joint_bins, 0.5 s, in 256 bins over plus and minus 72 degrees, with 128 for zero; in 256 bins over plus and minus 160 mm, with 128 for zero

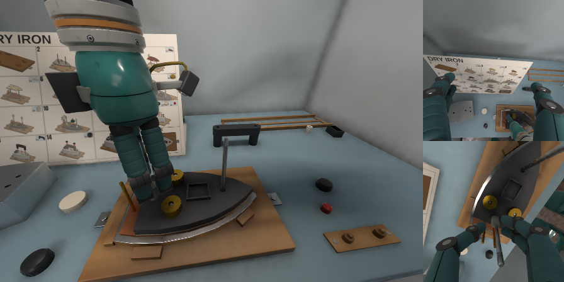R joints 116 26 -101 103 -76 61 65, 347 55 80, -4 1 -100, -88 -47 4, 25, tips 0 -22 146, 12 21 147, -12 21 147. L joints 116 69 -68 99 -88 89 -32, 539 182 403, 50 -6 -86, -1 -100 6, 126, tips 0 75 145, 12 -74 147, -12 -74 147. Torso joints 473. Base. Head -8 32. Camera 197 -12 226, 84 -12 -53, -14 -99 0

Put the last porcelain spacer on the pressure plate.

130 130 130 129 131 130 127 51 128 128 128 128 128 127 128 128 128 128 128 128 128 128 128 128 255 128 128 128 128 128 128 128 128 128 128 128 128 128 128 128
